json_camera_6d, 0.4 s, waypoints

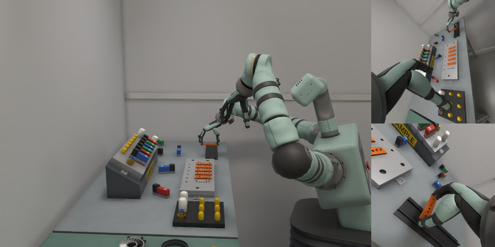R 116 94 1736, 0 97 23, -100 -2 8, 63, tips 13 2 105, 18 77 105, 4 78 105. L 157 -4 1135, 0 97 22, 60 18 -78, 81, tips 13 10 103, 18 -89 104, 3 -90 105. Base. Camera 549, 0 -97 -22
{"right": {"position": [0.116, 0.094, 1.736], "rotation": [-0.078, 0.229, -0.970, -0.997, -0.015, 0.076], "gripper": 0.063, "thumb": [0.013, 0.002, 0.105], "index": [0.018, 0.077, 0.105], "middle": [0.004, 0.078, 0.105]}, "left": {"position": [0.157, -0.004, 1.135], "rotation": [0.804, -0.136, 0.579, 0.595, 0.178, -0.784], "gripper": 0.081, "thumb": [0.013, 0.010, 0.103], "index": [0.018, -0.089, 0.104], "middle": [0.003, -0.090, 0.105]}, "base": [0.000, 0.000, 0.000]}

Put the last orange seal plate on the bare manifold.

{"right": {"position": [0.103, 0.117, 1.637], "rotation": [-0.075, 0.223, -0.972, -0.997, -0.015, 0.074], "gripper": 0.048, "thumb": [0.014, 0.020, 0.104], "index": [0.017, 0.065, 0.105], "middle": [0.004, 0.071, 0.105]}, "left": {"position": [0.157, -0.004, 1.135], "rotation": [0.803, -0.137, 0.581, 0.597, 0.181, -0.782], "gripper": 0.081, "thumb": [0.013, 0.010, 0.103], "index": [0.018, -0.089, 0.104], "middle": [0.003, -0.090, 0.105]}, "base": [0.000, 0.000, 0.000]}
